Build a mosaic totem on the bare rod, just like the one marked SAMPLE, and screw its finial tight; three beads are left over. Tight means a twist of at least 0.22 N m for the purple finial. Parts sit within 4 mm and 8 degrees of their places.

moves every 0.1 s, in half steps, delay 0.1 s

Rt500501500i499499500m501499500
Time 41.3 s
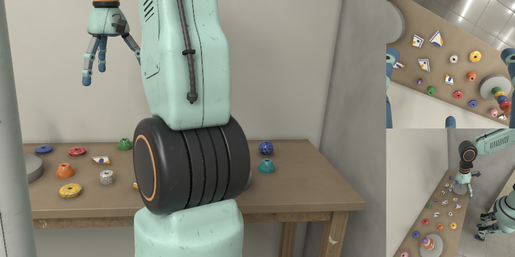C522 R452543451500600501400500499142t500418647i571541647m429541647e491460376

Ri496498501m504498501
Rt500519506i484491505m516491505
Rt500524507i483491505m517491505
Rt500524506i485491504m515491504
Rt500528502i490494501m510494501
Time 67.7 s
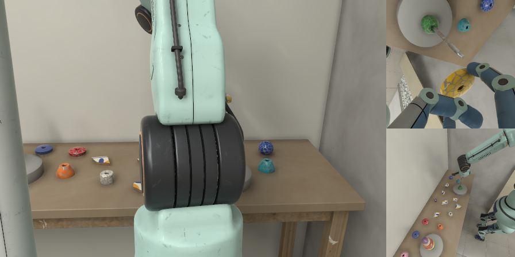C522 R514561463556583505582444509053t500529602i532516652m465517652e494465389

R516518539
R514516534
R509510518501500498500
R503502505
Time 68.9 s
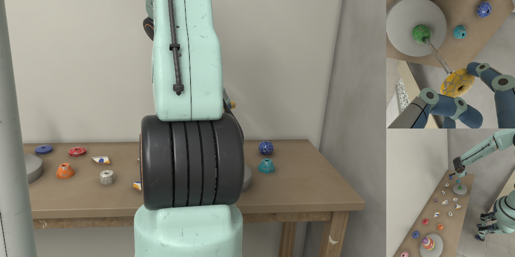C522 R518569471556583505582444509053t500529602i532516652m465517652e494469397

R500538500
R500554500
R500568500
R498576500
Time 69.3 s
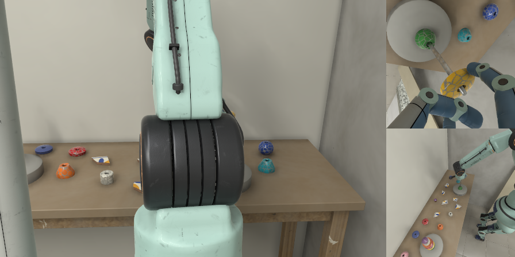C522 R518579471556582505582443508053t500529602i532516652m465517652e493473403

R500578500
R500576498
R500572498
R498562499
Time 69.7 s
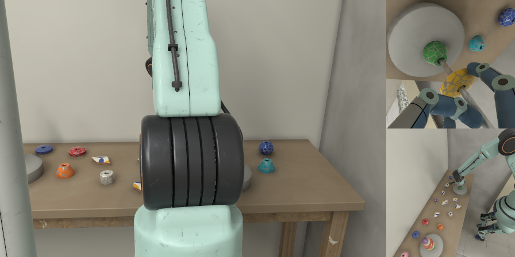C522 R518596471556582505582443509053t500529602i532516652m465517652e492481412

R500548498
R500532498
R500518500
hold
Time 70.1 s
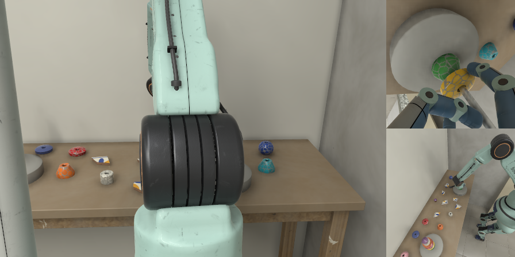C522 R518606471556582505582443509053t500529602i532516652m465517652e491486416

hold
hold
Ri510506500m492505500
Rm490506499
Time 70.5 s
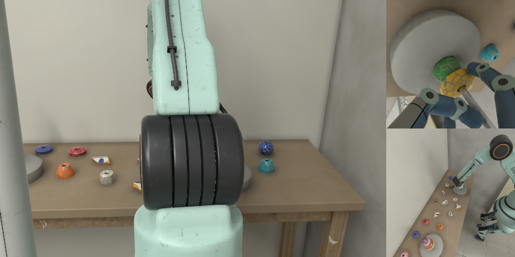C522 R518606471556582505582443509053t500529602i532516652m465517652e491486416

Ri511507500m490506499
Ri506504498m495504498
R500502500i505504498m498503498
Ri504504498m498503498
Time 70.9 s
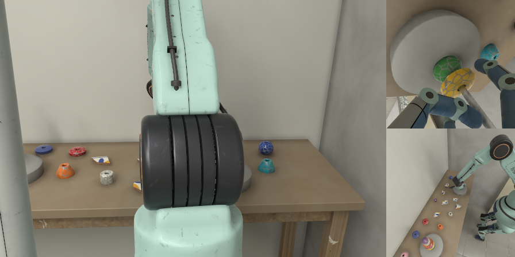C522 R518606471556582505582443509069t500529602i543523651m456523651e491486416

R500500500i502503498m499502498
Rm500501498
Ri499500498m501500498
Ri498499498m502499498
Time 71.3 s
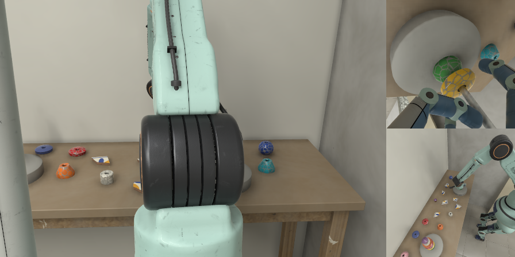C522 R518606471556582505582443509071t500529602i544526648m456525648e491486416

hold
Ri498499499
R498494500m501500500
R492468500
R484438500
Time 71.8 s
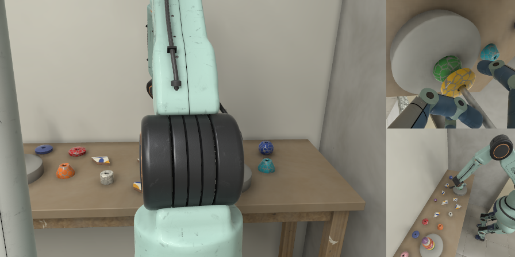C522 R517605471556582505582443509069t500529602i542525647m458524647e491484414

R482406500
R486386501
R495380503
R504388507498500499500
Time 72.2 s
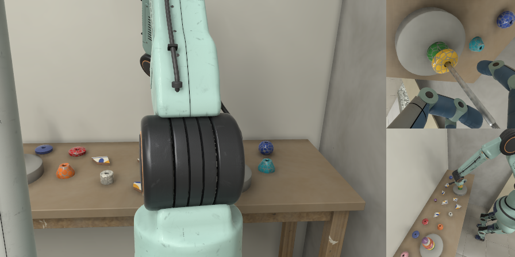C522 R514583471556583506582444509068t500529602i542525647m458524647e492473402

R521428528
R543476549497500497500
R567526570497500495500
R582562583497498495500
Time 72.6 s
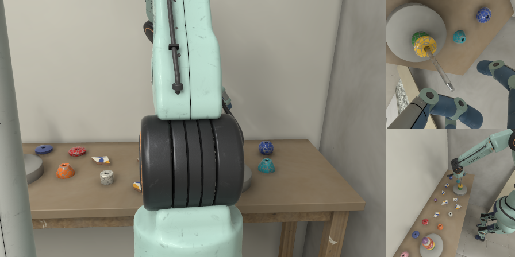C522 R521571478557582504581443510068t500529602i542525647m458524647e495475405

R589578587499496494500
R591580587502494493500
R591582587505494495500
R591584585505492495500
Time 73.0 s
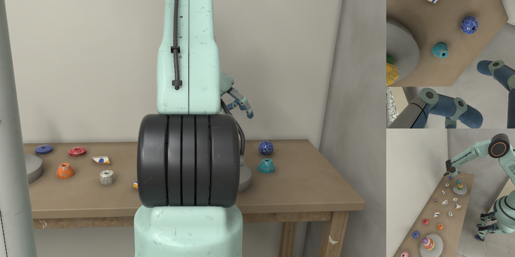C522 R540587497560580504579440512068t500529602i542525647m458524647e503494423

R585584580507490494500
R572580569507490494500
R550568545507492494500
R531554525
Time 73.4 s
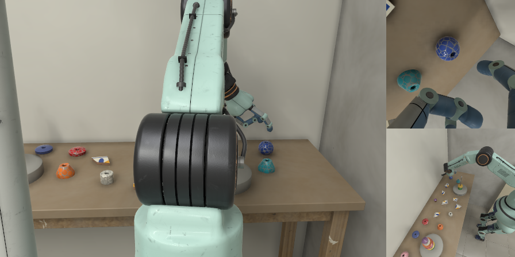C522 R558604513563578509576437515068t500529602i542525647m458524647e510514433

R511530512
hold
hold
hold
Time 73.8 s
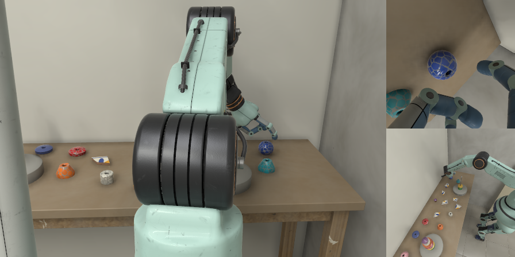C522 R560610516563577511575436515068t500529602i542525647m458524647e511518435

R498520500
R497540503
R497550503
R496548501502498500500
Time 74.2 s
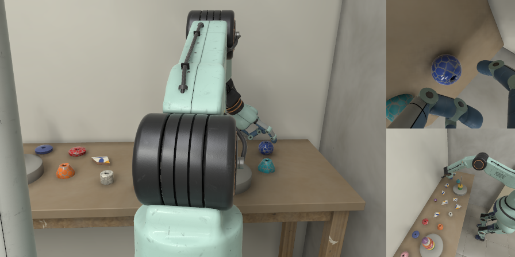C522 R560615516563577512575436514068t500529602i542525647m458524647e511523436

R496536499
R498524499
R500512500
hold
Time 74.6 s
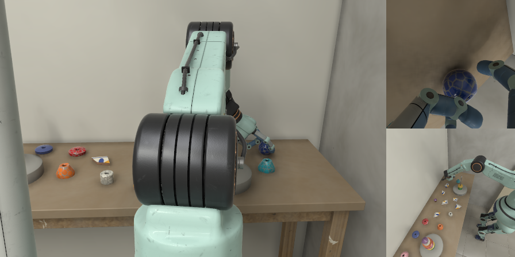C522 R559622516563576513575435515068t500529602i542525647m458524647e511526437

hold
Ri492495500m509494500
Ri493496502m506496502
hold
Ri495497502m505497502
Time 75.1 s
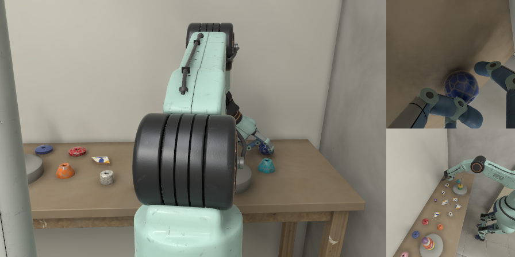C522 R559623516563576513575435515060t500529602i537521648m463521648e511526437

Ri494496502m506497502
Ri493496501m507496501
Ri492495500m508496500
Ri491495499m509495500
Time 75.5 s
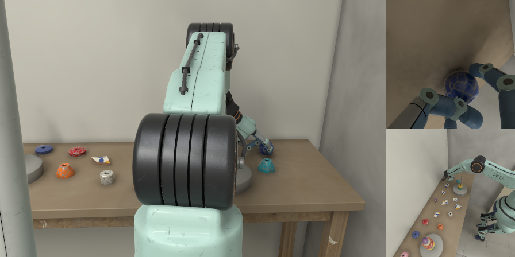C522 R559623516563576513575435515052t500529602i531518650m468518650e511526437

Ri491495499m509496500
Ri490496499m510496499
Ri490496499
hold
R498496500i490497498
R496470499
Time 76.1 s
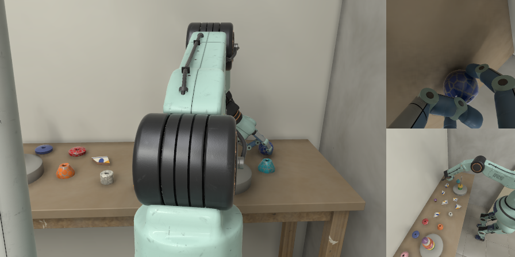C522 R559622516564576513575435515049t500529602i530516651m469517651e511526437

R492438492
R478406477500504502500
R462388462499506502500
R448382447498506500500
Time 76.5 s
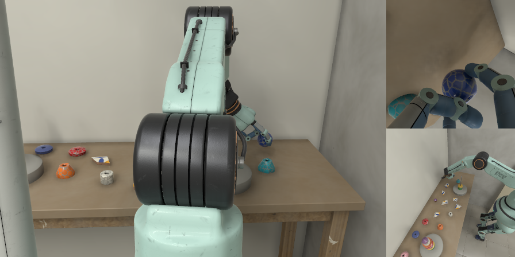C522 R556607513563577512576436513048t500529602i530514651m469515651e508509431

R439382435500508500500
R433388428500508500500
R428392423500508500500
R424404416500508500500
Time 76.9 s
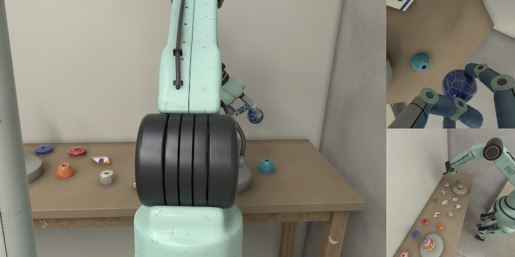C522 R542582498563577510576436510048t500529602i530514651m469515651e500485416

R418414411
R420432410498504499500
R426452415496504499500
R445476435
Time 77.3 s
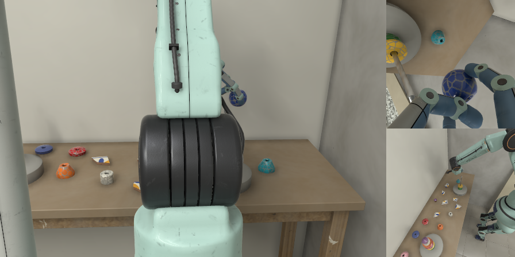C522 R524565479564576509576435507048t500529602i530514651m469515651e494470399

R465494459
R483500480
hold
hold
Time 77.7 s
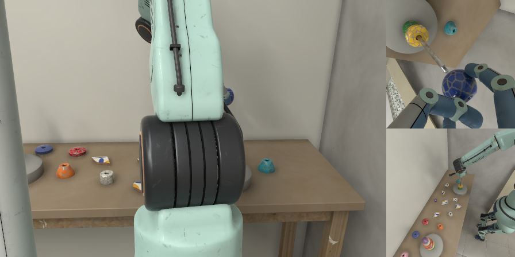C522 R518563471564576508576435508048t500529602i530514651m469515651e493468395

hold
R502508500498502499500
R502518501
R502522501
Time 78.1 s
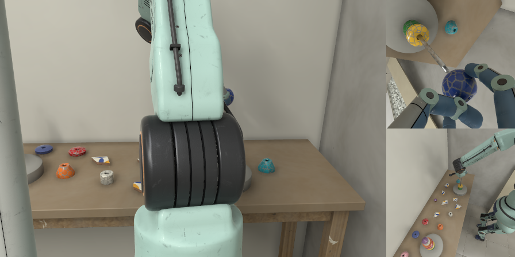C522 R518565471564576506576435508048t500529602i530514651m469515651e492469397

R502524500
R502536500
R500548500
R500564500
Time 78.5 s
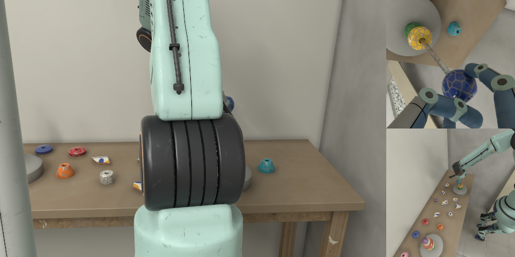C522 R518572471565576506576435507048t500529602i530514651m469515651e492472401

R500578500
R498582500
R498580500
R500572498
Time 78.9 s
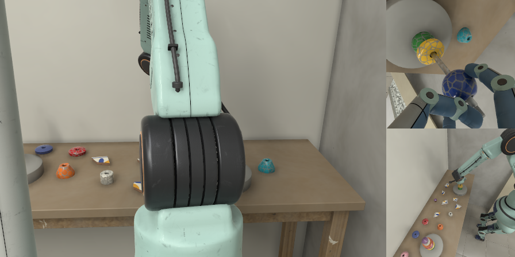C522 R518589471565576506576435507048t500529602i529515651m469515651e490480410

R500554498
R500536498
R500520498
R498508500
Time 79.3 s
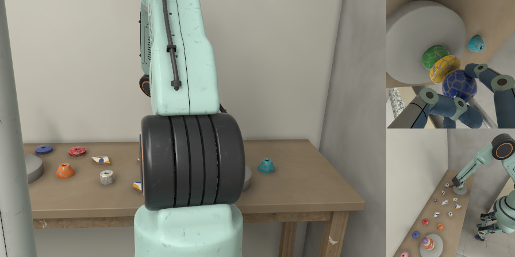C522 R518600471565576506576435508048t500529602i529514651m469515651e489485415

hold
hold
hold
Ri511506500m489506500
Ri512507501m488507501
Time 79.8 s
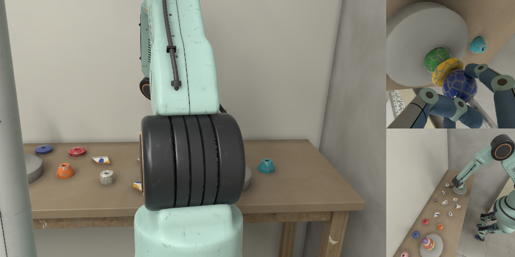C522 R518600471565576506576435508049t500529602i529515651m468515651e489485415

Ri513508501m487508501
Ri508505499m493505498
Ri505504497m495505497
Ri505504497m496505497
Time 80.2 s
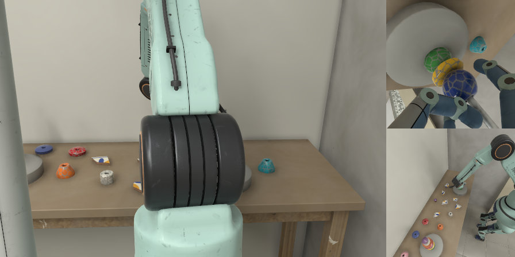C522 R518600471565576506576435508068t500529602i542522651m456523651e489485415

Ri503503498m499503498
Ri500501498m501500498
Ri498500498m502499498
Ri497499498m503499498
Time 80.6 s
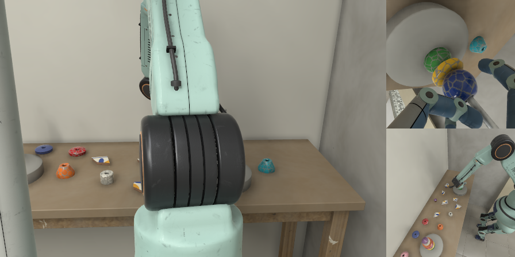C522 R518600471565576506576435508070t500529602i543525647m456525648e489485415

Rm502499499
hold
R496498499
R475488498
R449478500500498500500
R422476509499488502500
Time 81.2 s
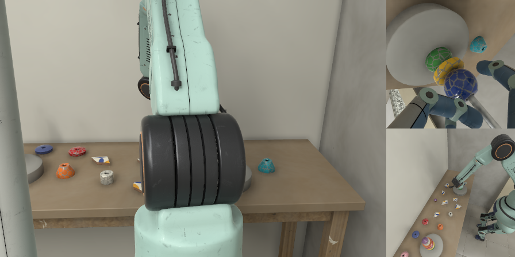C522 R514599471564576506576435508068t500529602i542524647m458525647e487484413

R404482519496476507500
R394494536492464510500
R386506548491452513500
R381514554491444515500
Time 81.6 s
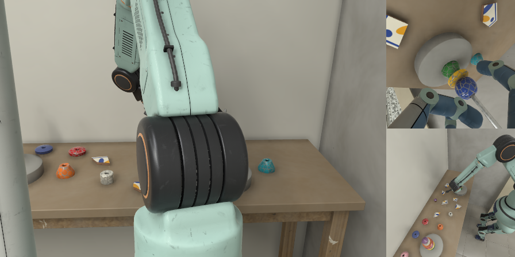C522 R492596477558580516575440527068t500529602i542524647m458525647e478484411

R377516555491442515500
R377516551493442512500
R376516549497442511500
R376516547498440509500
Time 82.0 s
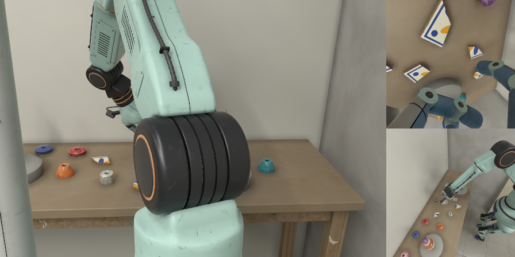C522 R465599489540586532561449561068t500529602i542524647m458524647e470488412

R376516547500438508500
R375518545501440506500
R375518543503440505500
R372518542507440504500
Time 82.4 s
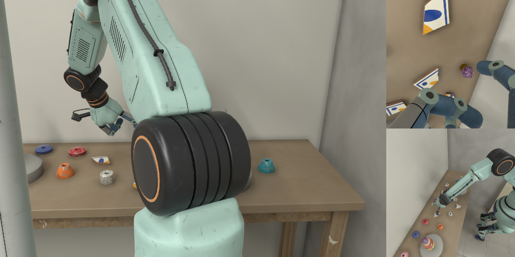C522 R436603499519587545530451582068t500529602i542524647m458524647e462496415

R374520541509440504500
R385524536511444502500
R400528531513452501500
R431532523511468502500
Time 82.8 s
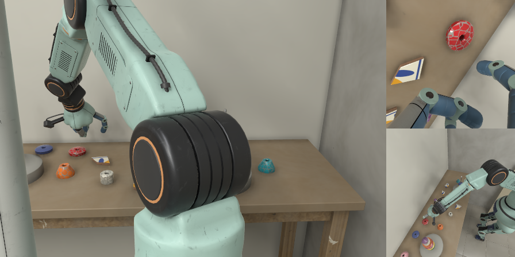C522 R409607507497584554494446584068t500529602i542524647m458524647e454507417

R464530513507482502500
R485520506
hold
R502500500500498502500
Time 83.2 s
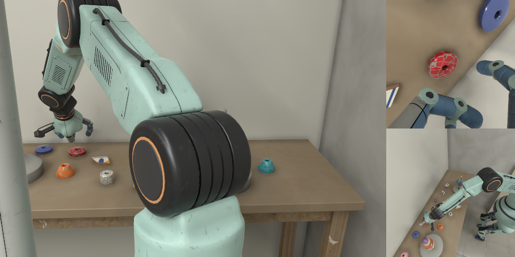C522 R402612510490582556485443581068t500529602i542524647m458524647e452512419

hold
R500500502500500500500
hold
hold
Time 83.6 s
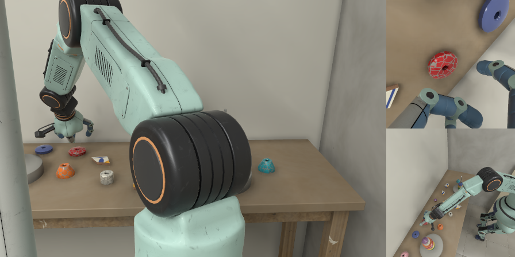C522 R402612510489582557485442580068t500529602i542524647m458524647e453512419

R501520498
R501538498
R501548498
R501548498
